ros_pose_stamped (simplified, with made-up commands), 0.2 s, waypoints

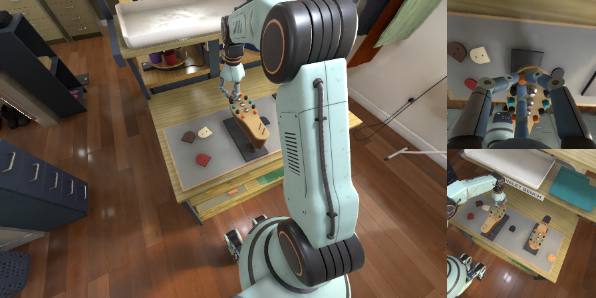R 557 -94 186, 0 -1 -100, -43 -90 1, 11, tips 0 -13 146, 13 7 146, -11 6 146. Base. Camera 37 181 661, 49 -22 -84, -41 -91 0
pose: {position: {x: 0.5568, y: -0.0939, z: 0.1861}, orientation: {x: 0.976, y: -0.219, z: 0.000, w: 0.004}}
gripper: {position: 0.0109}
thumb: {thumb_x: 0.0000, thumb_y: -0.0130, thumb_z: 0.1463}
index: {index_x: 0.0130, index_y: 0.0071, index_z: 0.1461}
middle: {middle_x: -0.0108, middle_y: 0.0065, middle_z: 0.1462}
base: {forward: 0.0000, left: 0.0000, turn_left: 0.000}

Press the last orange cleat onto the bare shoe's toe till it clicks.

pose: {position: {x: 0.5567, y: -0.0939, z: 0.1862}, orientation: {x: 0.976, y: -0.219, z: 0.000, w: 0.004}}
gripper: {position: 0.0000}
thumb: {thumb_x: 0.0000, thumb_y: -0.0070, thumb_z: 0.1433}
index: {index_x: 0.0050, index_y: 0.0031, index_z: 0.1421}
middle: {middle_x: -0.0027, middle_y: 0.0015, middle_z: 0.1422}
base: {forward: 0.0002, left: 0.0000, turn_left: 0.000}
